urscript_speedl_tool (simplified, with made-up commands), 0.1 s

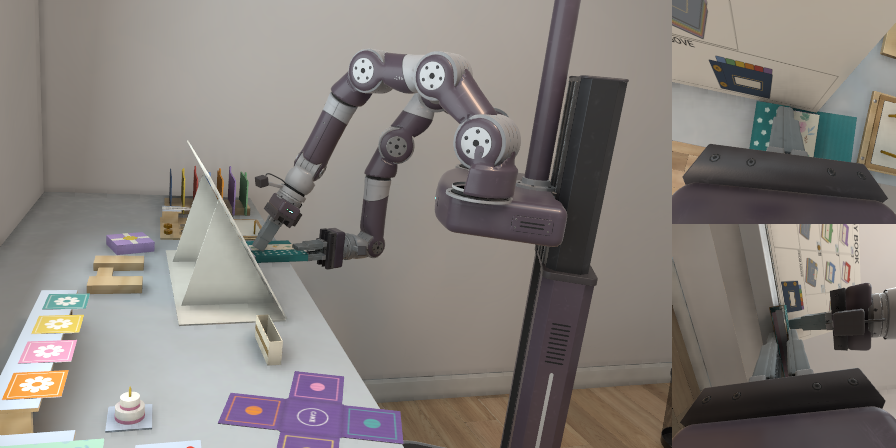R -51 450 1435, -82 0 -57, 0 -100 -1, 15. L -142 425 1392, -46 87 -17, -35 0 94, 0. Base. Camera 1278, 2 25 97, 100 -9 0

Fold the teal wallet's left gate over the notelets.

right: speedl(in_tool([0.000, 0.000, 0.000, 0.00, 0.00, 0.00]), a=5)
right: rq_move(220)
left: speedl(in_tool([-0.004, 0.000, 0.005, 0.00, 0.00, 0.00]), a=5)
left: rq_move(255)
set_base([0.000, 0.000, 0.00])
